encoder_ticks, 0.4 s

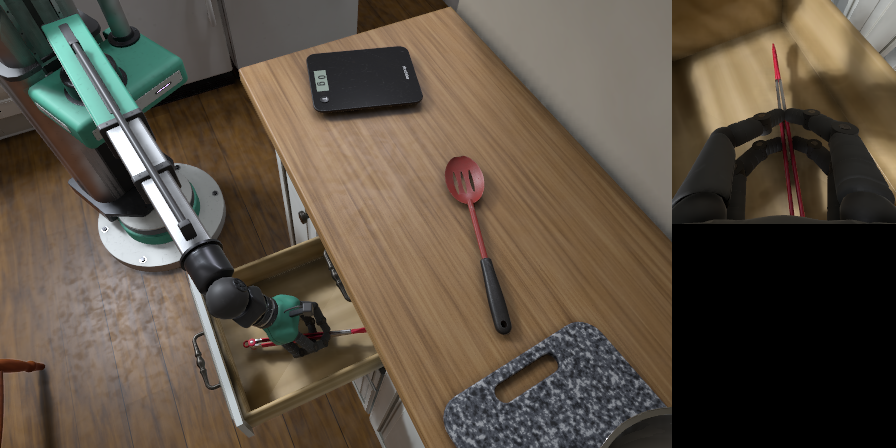R joints 17 138 174 34 -69 28, 929 -140 633, 50 39 -77, 62 -79 0, 0, tips 19 -6 141, 18 8 141, -18 14 142, -18 -7 140. Torso joints 493. Camera 1153 -373 1601, -32 41 -85, 79 62 0
2245,138,174,2435,1266,2368,0,19,-6,141,18,8,141,-18,14,142,-18,-7,140,493

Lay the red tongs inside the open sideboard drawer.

2251,158,194,2448,1163,2234,0,19,12,129,18,-21,121,-18,-13,126,-18,20,122,493
